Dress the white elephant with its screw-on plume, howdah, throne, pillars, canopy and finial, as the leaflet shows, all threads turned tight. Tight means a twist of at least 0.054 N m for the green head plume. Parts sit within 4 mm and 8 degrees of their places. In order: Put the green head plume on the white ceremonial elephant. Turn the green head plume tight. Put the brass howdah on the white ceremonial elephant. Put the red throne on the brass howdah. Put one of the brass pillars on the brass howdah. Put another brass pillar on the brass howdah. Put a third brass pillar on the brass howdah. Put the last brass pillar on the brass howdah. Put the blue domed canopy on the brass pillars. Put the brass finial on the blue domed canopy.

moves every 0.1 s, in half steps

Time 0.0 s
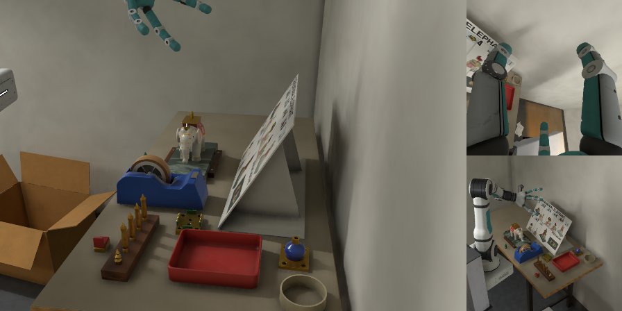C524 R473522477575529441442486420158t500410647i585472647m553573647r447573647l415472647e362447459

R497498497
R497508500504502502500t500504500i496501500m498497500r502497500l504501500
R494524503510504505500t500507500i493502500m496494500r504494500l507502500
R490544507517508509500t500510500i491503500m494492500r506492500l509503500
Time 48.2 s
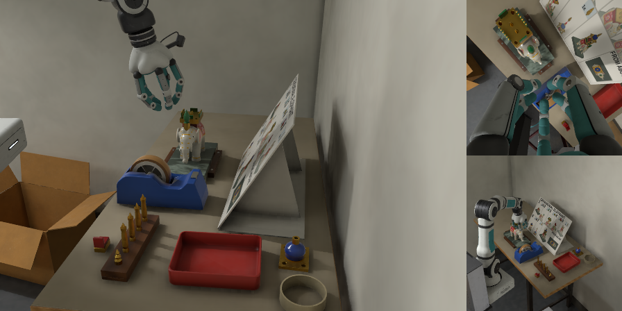C524 R459581504525596513489516402028t500478646i520493646m513518646r488517646l479493646e363478455

R462512401496482479500t500500499i500501500m500499500r500499500l501500500
R462518401492482483500t500503498i496501498m497496498r503496498l504501498
R464522403489482488500t500499501i502499501m501501501r498502501l498499501
R466524403485482495500t500500501i499500500m499499500r501499500l501500500
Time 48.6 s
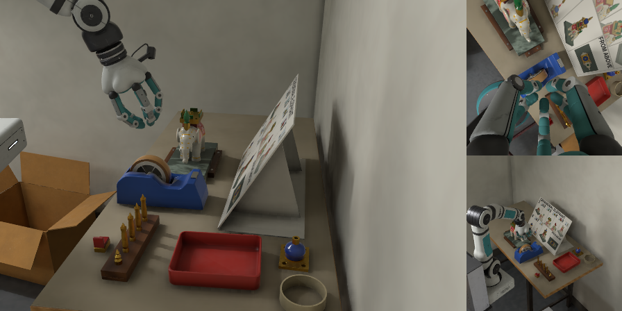C524 R451586482535593512505511401023t500480645i518494645m512516645r489515645l481494645e347476447

R466528403483484502500t500503498i494502497m496495497r504495497l506502497
R468532404483486511500t500509495i487504493m492489493r508489493l513504493
R469536406482488516500t500499502i503499502m502502502r497504502l497499502
R472542409485490522500t500495503m504506504
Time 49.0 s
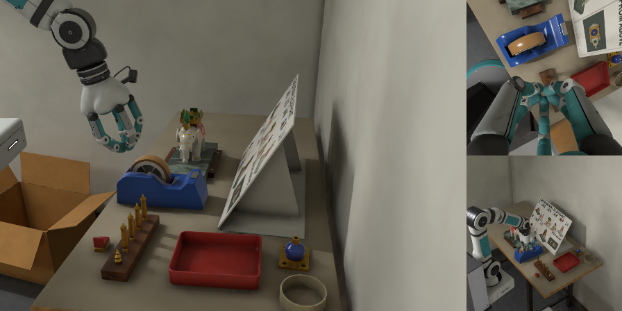C524 R444593461526596504515500401016t500483645i514495644m509512644r491512644l486495644e343476447

R472546411488490525500
R473552413491492525500t500498501
R473558416494494525500
R476566424495496521500
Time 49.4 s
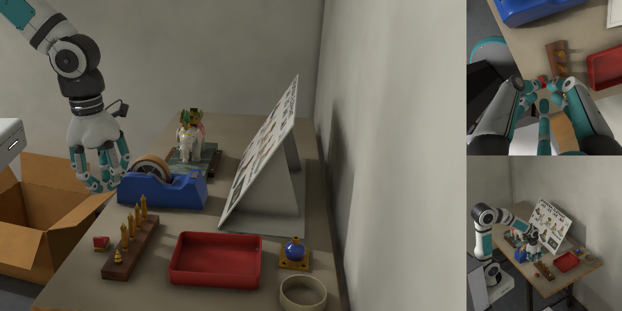C524 R437606442508600500522499402026t500479647i519494646m512516646r488517647l480493646e354476448

R478574433498496516500
R485572449500496511500
R488566467498496507500
R493552484498496504500
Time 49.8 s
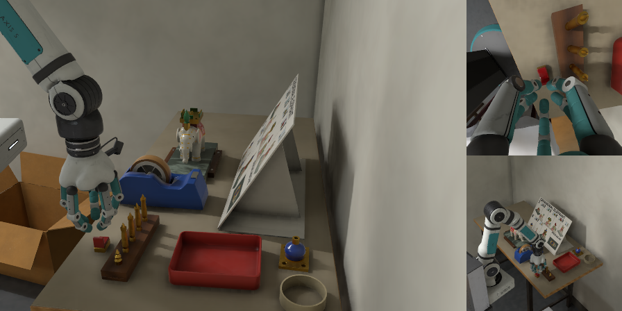C524 R434621433500600500525500403026t500479647i519494646m512517646r487517647l480493646e370479444

R497536494
R500520497
R499508499
R499502499
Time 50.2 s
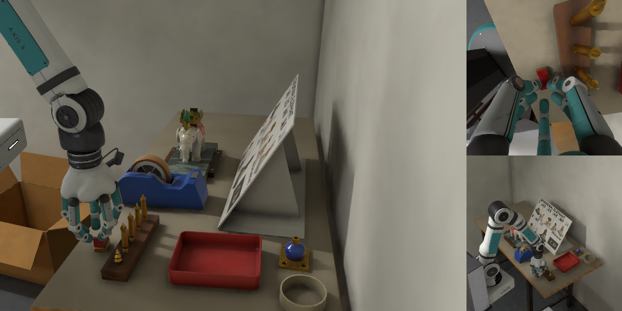C524 R434626432500600500526500403026t500479647i519494646m512517646r487517647l480493646e375480443

hold
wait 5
R499500501
hold
R499498499500498500500
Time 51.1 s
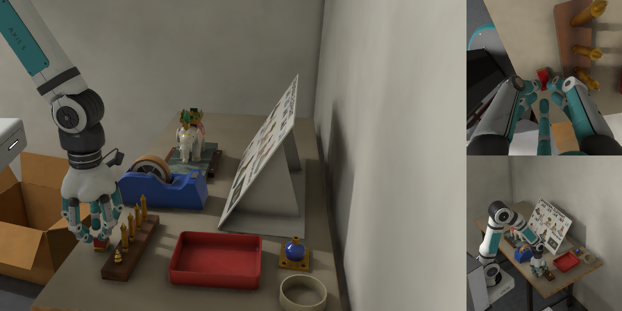C524 R434626433500600500526500403026t500479647i519494646m512517646r487517647l480493646e375480443

R499498499
R499500499
R499506499500504500500
R499514499500506500500
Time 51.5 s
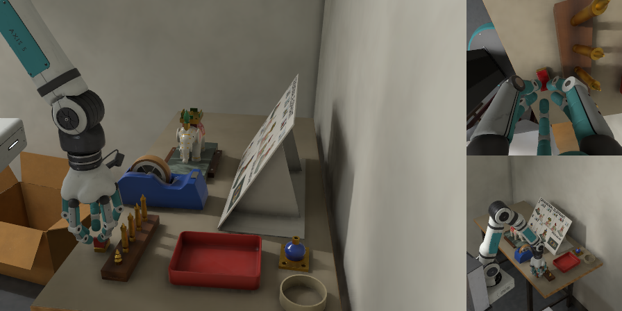C524 R434626432500600500525500403026t500479647i519494646m512517646r487517647l480493646e376481443

R500518500
R500518500t500502500i499500500m499499500r501498500l501501500
R499516499t500505500i495501500m497496500r503496500l504502500
R499510499t500505500r503496500
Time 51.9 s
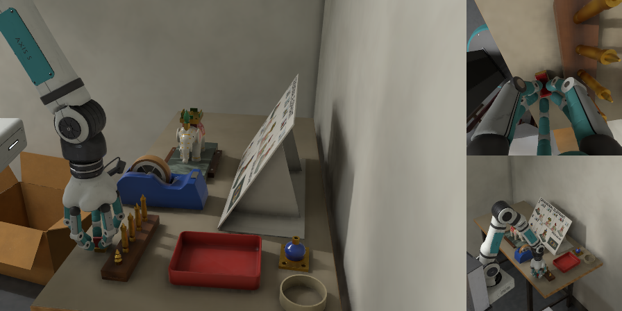C524 R434631433500600500524500403020t500482647i517494647m511515647r489515647l482494647e380482442

R499504499t500505500i495502500m497496500r503495500l505502500
Rt500505500i495502500m497496500r503495500l505501500
Rt500505500i500501500m500499500r504495500l505501500
Rt500505499r504495499l501500499
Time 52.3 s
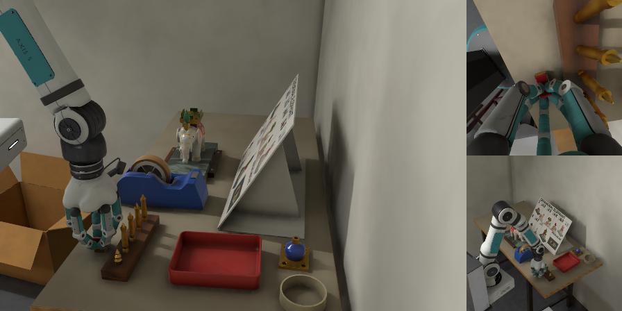C524 R434631433500600500524500403010t500488647i515495647m509513647r493510647l486495648e381482442

Rt500506500m501500499r504495499l500500499
Rt500505500r504494501
Rt500501499i497501499m498497499r503496500l504501499
Rt500504496i491503495m494492495r505493493l509503496
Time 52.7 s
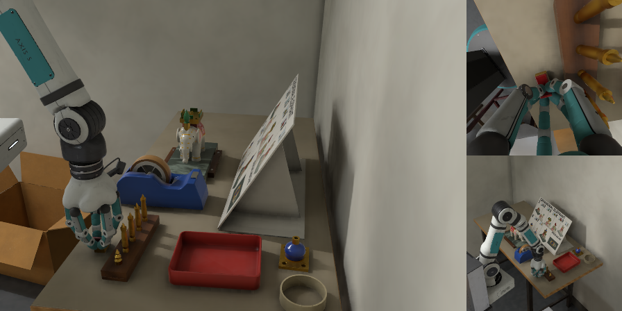C524 R434631433500600500524500403007t500491647i515495647m509513647r495508649l486495647e381482442

Rt500508494i486505492m492488492r508488488l513504493
Rt500510494i487505492m492488492r508487488l513505492
Rt500506497i493504496m497493497r506491493l508503496
Rt500505497
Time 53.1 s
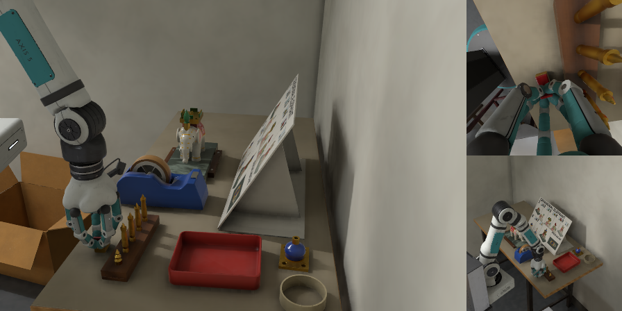C524 R434631432500600500524500403005t500492646i512495646m507511646r495507647l488496646e381482442

R499496501
R498480504501496499500
R502460511501488499500
R509448527500474500500
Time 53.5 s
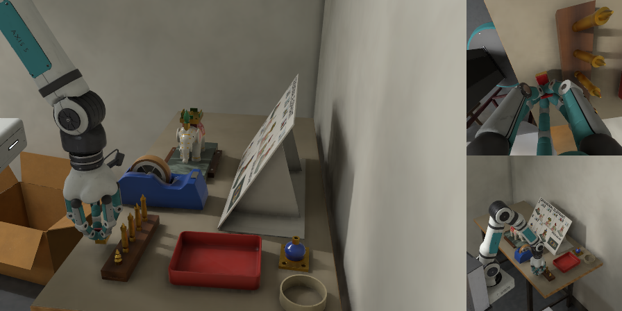C524 R434625435500600500530500405005t500491646i512495646m507511646r495507647l488496646e377481443

R515442546499462501500
R519442556500454500500
R522446559501448501500t500507496i492505495m496491495r507489492l509503495
R522452562501446501500i491506495r507488491l510503494
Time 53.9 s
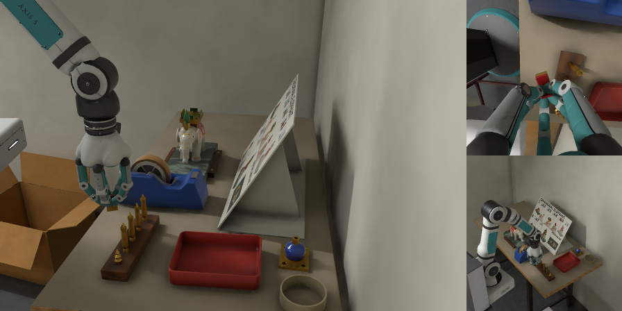C524 R439613447500600500563500422005t500491646i512495646m507511646r495507647l488496646e368478447

R523454563501444501500t500509495i490506494m495489494r508487490l512504493
R522456562501444501500l511504493
R522458562501444501500t500508495
R522460562503442500500
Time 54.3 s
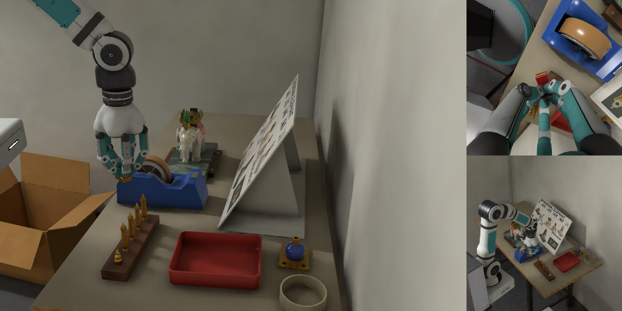C524 R444604462499600499590501457004t500492646i512495646m507511646r495507646l488496646e366478450

R522462562503442500500
R522462562501442501500
R522464562501442501500t500507496i492506495m497491495r506488492l509503495
R522466562501442501500i491506494m496490494r507487490l510503494
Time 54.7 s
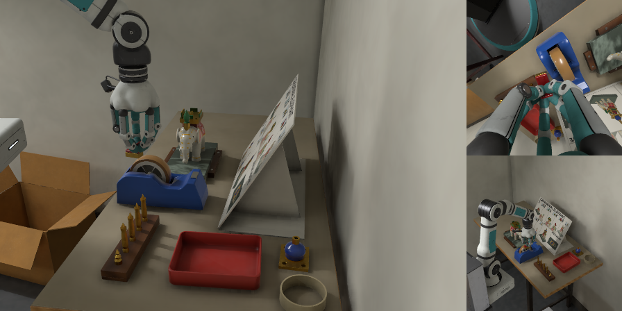C524 R449596476498600499600502501004t500492646i512495646m507511646r495507646l488496646e367478453

R522466562501442501500t500508495i490507494r508487490l511503494
R522466564501442501500
R522468564503442500500
R523470566503442500500
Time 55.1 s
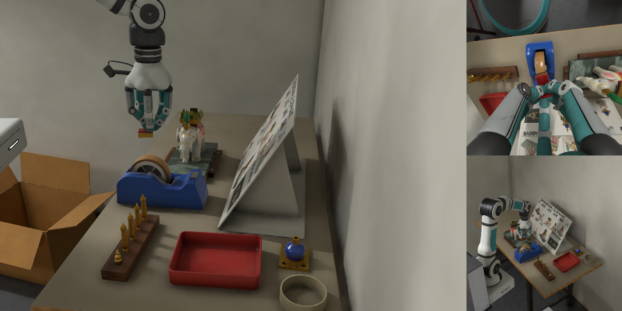C524 R455589491498600499589502545004t500492646i512495646m507511646r495507646l488496646e371479457

R523468566501444501500
R523470566501444501500
R525472567501444501500t500507496i492507495m497491495r507488491l510504494
R523472569501444501500t500508495i490507494m497489494r508486490l511504493
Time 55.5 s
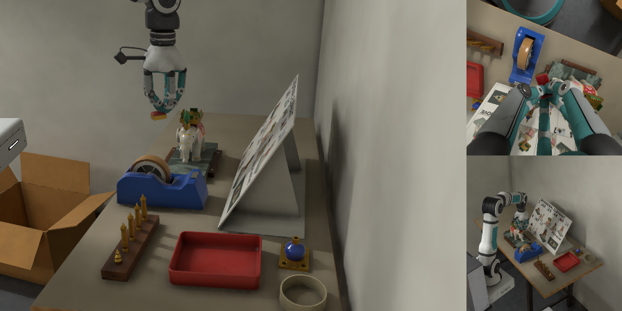C524 R460583507497600498562503578004t500492646i512495646m507511646r495507646l488496646e377482462

R525474570501446501500
R526478574503446503500t500507496i492507495m497491496r507487491l509503495
R527480576504448502500t500506496i493507495m498492496r506488491l508503495
R526484577503450500500t500507496i492507494m497490495r507487491l509503495
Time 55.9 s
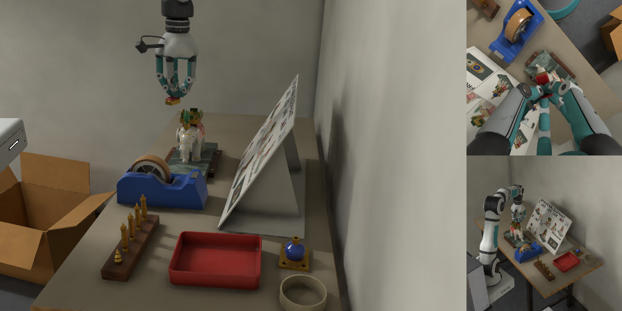C524 R467578524496600498525503597004t500491646i513495646m507511646r495507646l488496646e385487471

R527490579501452501500t500509495i490507494m496489494r508486490l511504494
R528502580501454501500
R526516577503458500500t500507496i492507495m498490495r507487491l509503495
R519534559503466500500t500508495i490508493m497489494r508486489l511504493
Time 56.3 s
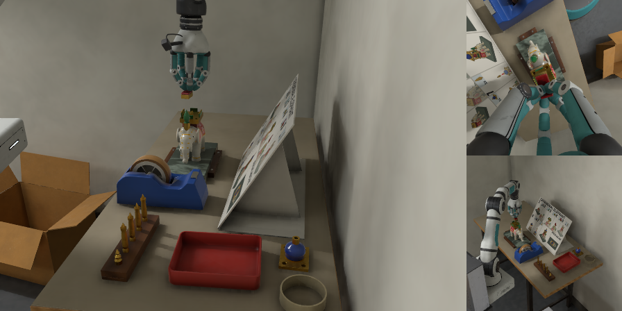C524 R473581541496600497491503600004t500492646i512495646m507511646r495507646l488496646e394496482

R513544537501476499500
R505540517501486499500
R498532504501492499500t500507496i492507495m498490496r507487491l509503495
R499520499t500506496i493507495m499492496r506488491l508503495
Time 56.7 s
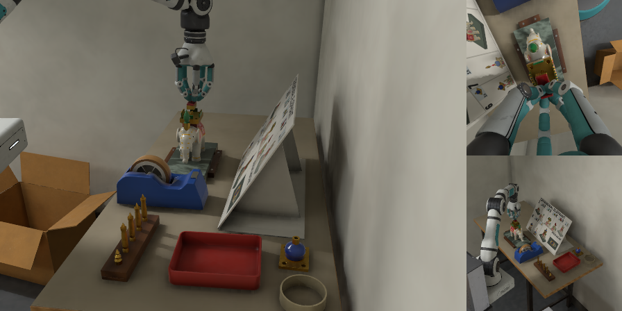C524 R474590545496600497481502598004t500492646i512495646m507511646r495507646l488496646e398502486

R499508496t500505497i494507496m499492497r505489493l506502497
hold
R499498499t500506497i494507496
Rr505489492
hold
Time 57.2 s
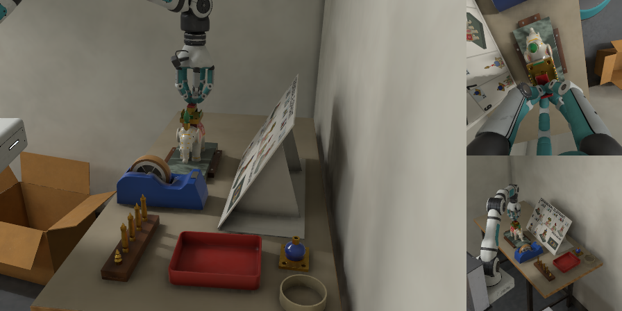C524 R474590545497600497481502598005t500491646i513495646m507511646r495507646l488496646e398502486

hold
hold
R497496497
hold
R497496497
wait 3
R497500497499500501500
R497506497
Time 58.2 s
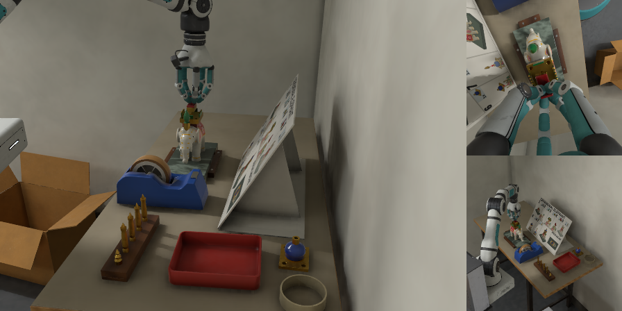C524 R474590545496600497481502598005t500491646i513495646m507511646r495507646l488496646e398502486

R497508497
R497508497
R497508497
R497508497
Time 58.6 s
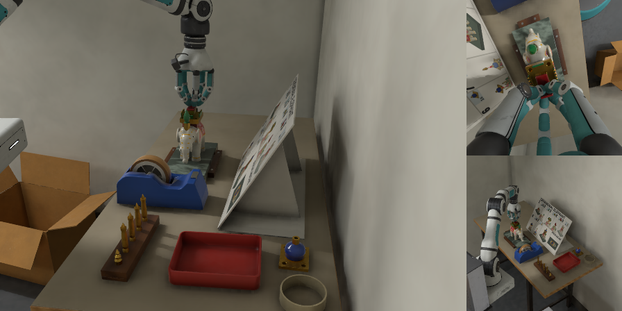C524 R474593545496600497481503598005t500491646i513495646m507511646r495507646l488496646e399502486

R499508499
R499508499
hold
R497500497i493508495m499491496l507503496
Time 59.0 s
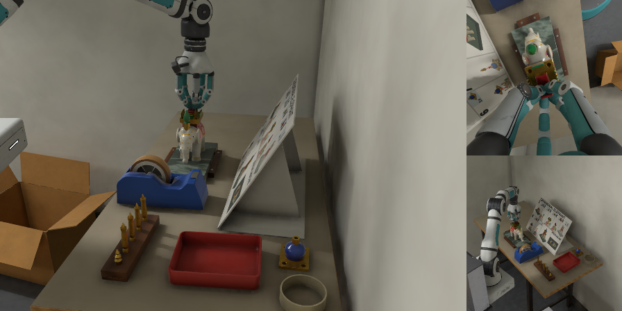C524 R474594545496600496481503598004t500492646i512496646m507511646r495507646l488496646e399503487

Rt500507496i492508494m499490495r507488491l509503495
Rt500508495i491509493m498489494r508487490l510504494
Rt500507496i492506495m498491495r506489492l508503495
Rt500502499i498502499m499497499r502496498l503501499
R497498497t500499500i501500500m500500501r499500500l499500500
Rt500499500i501500500m501500500r499501500
Rt500499500i501500500m501500500l499500500
Rt500499500i501500500m501501499r500501499l499499500
Rt500496500i503500500m502502500r498502500l497499500
Rt500490500i508498500m505505500r495507500l493498500
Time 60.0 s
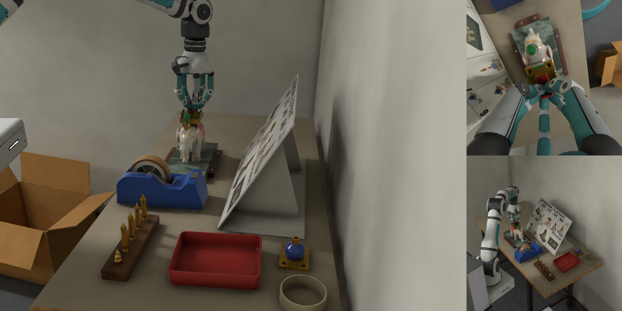C524 R474594545496600496481503598010t500489646i515494646m508514646r493509646l486495646e399503487

Rt500486500i511498500m507507500r494508500l493497500
Rt500487500i508498500m504505500l495498500
Rt500491501i502499501m501501501l498499501
R499494499t500500501i499500501r499501501l500500501
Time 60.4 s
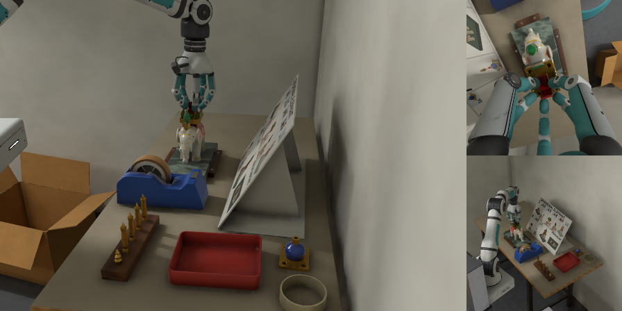C524 R474594545496600496481503598031t500474646i523492647m514519647r488517646l479493647e399503487

R499476499500502500500t500503501i496501500m499498500
R496454493500506497500t500504501
R491444473503514494500t500502499i496502498m497496498r502497498l504501498
R485446449507526490500t500505497i492503496m495493496r505493496l508503496
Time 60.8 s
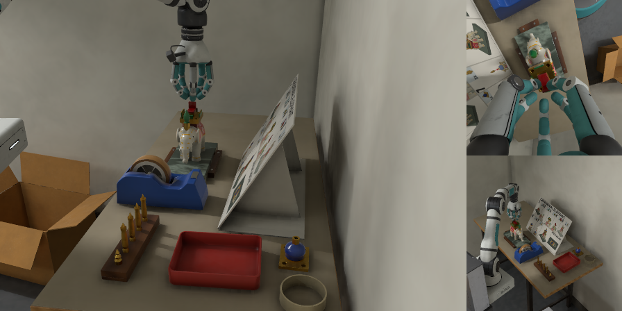C524 R474587543498600497487502599027t500478647i520493646m512517646r488516646l480493647e396499484

R481462427510536488500t500501500i500500501m500501500r500501500l499500500
R479480416513542485500t500500501m502503501l497499501
R477496414516546482500i504499502l496499502
R479504416518548481500m501501501
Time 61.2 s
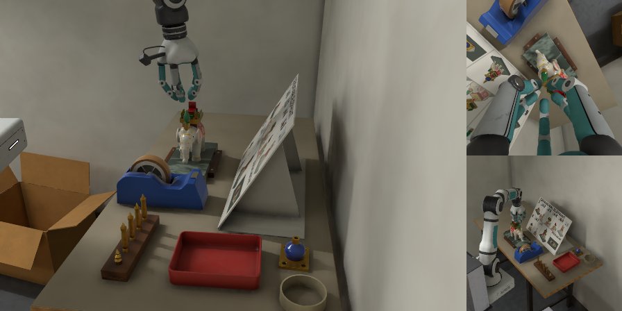C524 R469582523513599508522489597026t500479646i520494647m512517646r488517646l480494646e382485469

R479508419519550479500
R477512420520550481500
R477514420520550484500
R479516421520552489500
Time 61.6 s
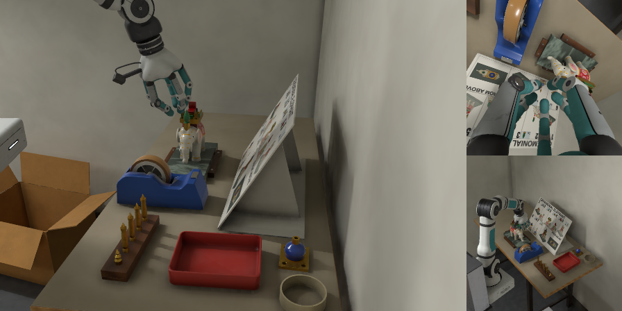C524 R465585506530594515554470578026t500479647i520494647m512517647r488517646l480494647e367479457

R480518423520552492500
R480522423519554496500
R480522423517554501500
R481524424514554503500
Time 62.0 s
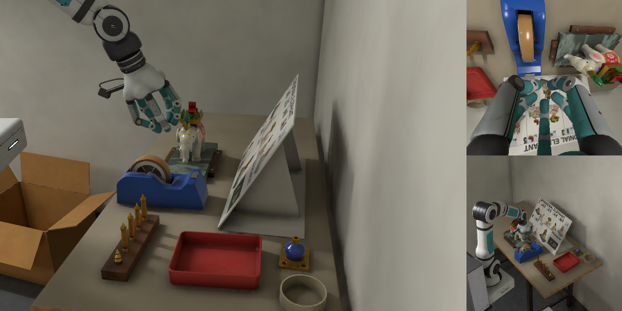C524 R461590489538591514580460545026t500479647i520494647m512517647r488517646l480494647e358477451

R481526424512552507500
R483528423512552510500
R483530423512554510500
R483530423511552509500
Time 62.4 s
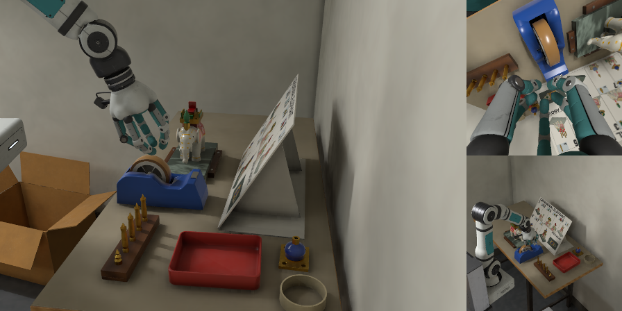C524 R457597472536593508593464505026t500479647i520494647m512517647r488517646l480494647e356477450

R481534424511550509500
R483536426510548507500
R485536434506540503500
R486536447506530500500
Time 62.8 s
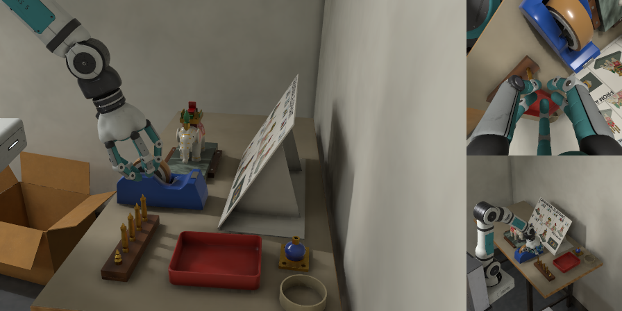C524 R454605457534594503590468471026t500479646i520494647m512517647r488517646l480494647e358477449

R491530467504520499500
R495526480501512499500
R497518491
R497508497
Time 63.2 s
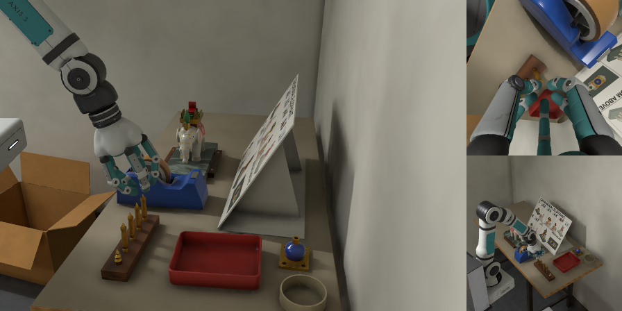C524 R453611454535594502588468464026t500479646i520494647m512517647r488517646l480494647e362477449

R499502499
hold
hold
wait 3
R500500500
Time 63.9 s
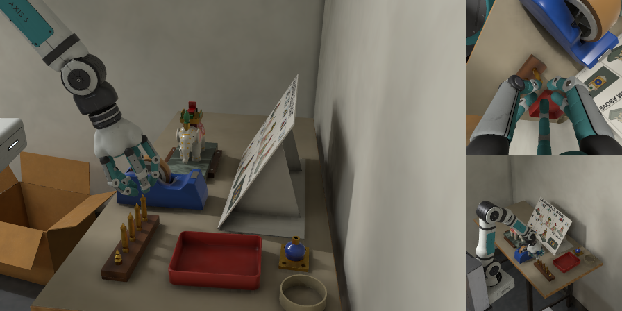C524 R453611454535594502588468464026t500479646i520494647m512517647r488517646l480494647e362477449

hold
hold
hold
R499508499
R499518499
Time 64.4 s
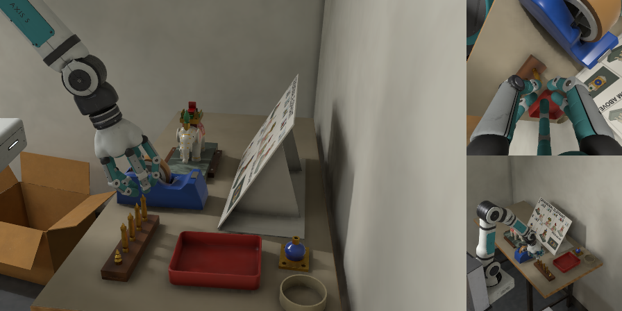C524 R453612454535594502588468464026t500479646i520494647m512517647r488517646l480494647e363477449

R500526500
R500526500
R499526499
R499522499t500502500i498500500m499499500r500499500l502500500
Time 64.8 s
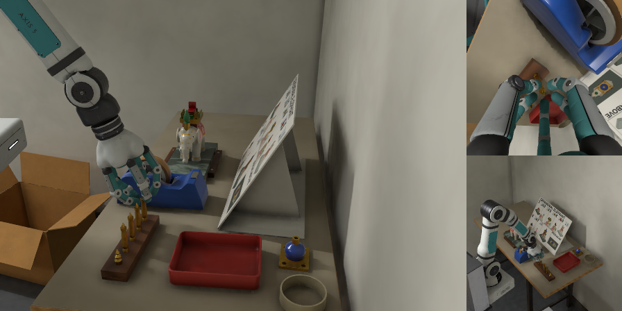C524 R454618454535594502588468464026t500479646i520494647m512517647r488517646l480494647e369479449

R499518499t500505500i495501500m497496500r502496500l505501500
R499510499
R499504499t500505500i495502500m497496500r503496500l505502500
Rt500505500i495502500m497496500r503496500l505502500
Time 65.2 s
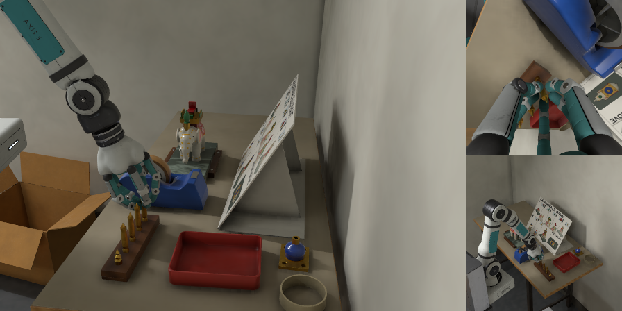C524 R454621454535594502588468464017t500484647i516495647m510513647r490514646l485495647e372479449

Rt500505500i495502500m497496500r503496500l505502500
Rt500505500i494502500m497495500r503496500l506502500
Rt500500499i494502500m499499500r502498500l501500500
Rt500502499i496501498m497496498r502497499l504501498
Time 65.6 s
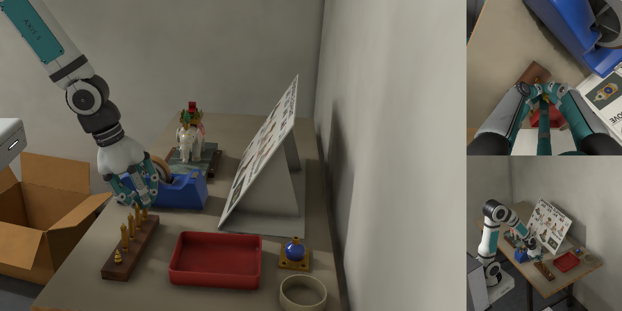C524 R454620454535594502588468464011t500487647i512497648m508511648r492511648l487496648e372479449

Rt500506496i492502494m494492494r505493495l509503494
Rt500510495i488504491m491488491r508489492l514505491
Rt500508496i490503493m493490493r507491493l512504493
Rl511504494
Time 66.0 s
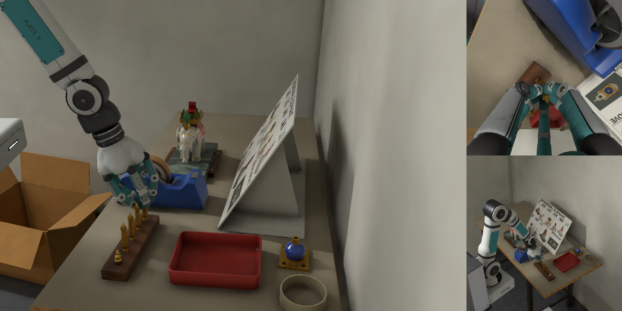C524 R454621454535594502588468464008t500488646i511496647m507510647r492510647l489496647e372479449

R499496499r506492495
R499480499m493491494
R500460500
R503440509
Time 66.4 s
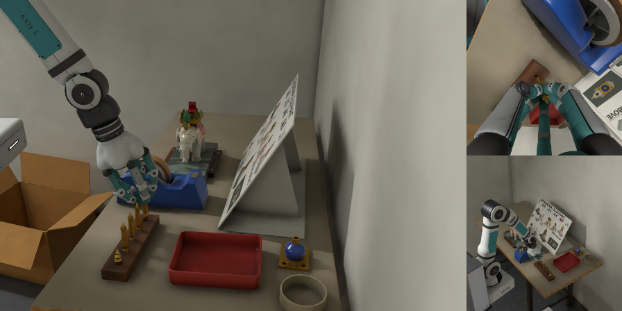C524 R454616454535594502588468464009t500488646i511496646m507510647r492510647l488496647e368478449

R504426521501496501500i490504494r506491493l512504493
R510418543501492501500t500508495i488504493m492490492r507490492l513504492
R516418564500488503500t500509495i487505492m491488492r508489492l514505491
R520424577500488503500m491488492l515505491
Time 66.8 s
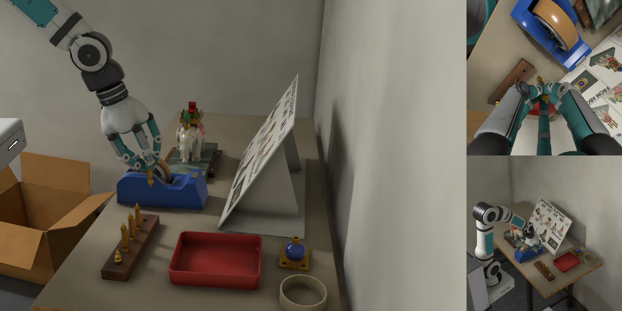C524 R456599464534594504590469469008t500489646i510496646m507510647r492510646l489496647e356477449

R524430584501488504500i487505492
R525434589501486504500
R522440591501486504500
R524446593500488503500
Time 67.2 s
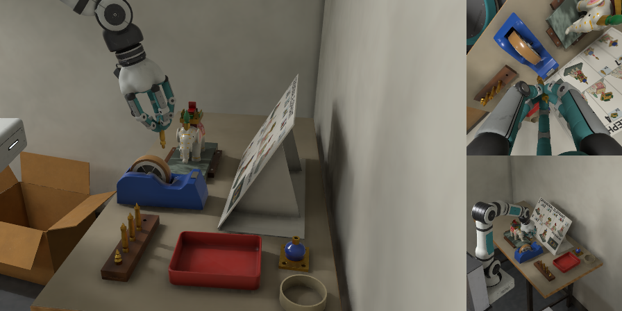C524 R461585484531595507593472478008t500489646i510496646m507510647r492510646l489496647e357477451

R527450596500490503500
R526452599501490501500
R525456600501490501500
R525464600500490503500
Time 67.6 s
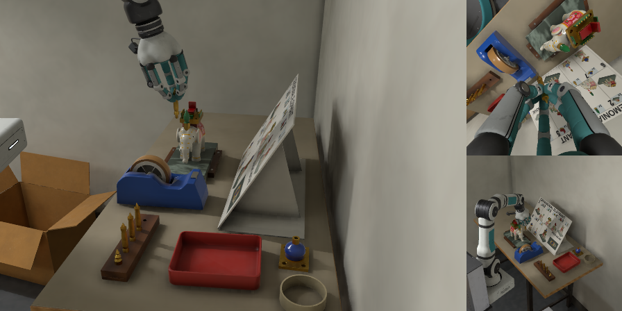C524 R467574506528596508595473485008t500489646i510496646m507510647r492510646l489496647e365478457

R526470601500490503500
R528476606501492501500
R528486606501494501500
R525504603501494501500
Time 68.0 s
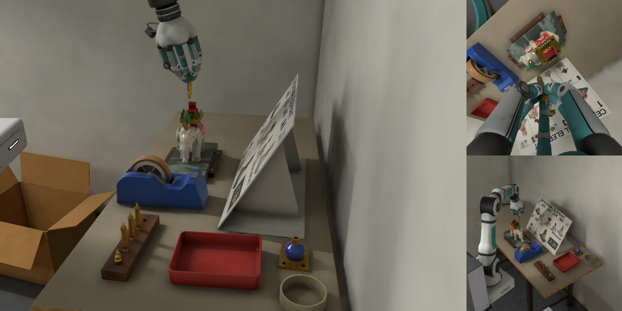C524 R474570530526596509596475491008t500489646i510496646m507510647r492510646l489496647e377483468

R522524594501492501500
R518542568
R510554543
R502548517501500499500
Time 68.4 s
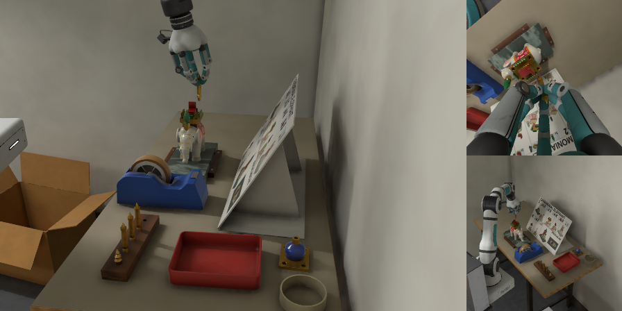C524 R478579547524597509597476495008t500489646i510496646m507510647r492510646l489496647e386490478

R500534503
R497518497
R497510497
hold
